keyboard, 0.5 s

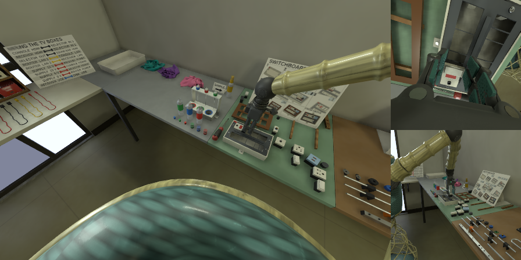R 287 526 453, 2 100 0, -54 1 -84, 43. Base. Camera 602, 0 77 63, 100 0 0

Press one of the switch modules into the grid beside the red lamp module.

> d1 f12 j1 x9
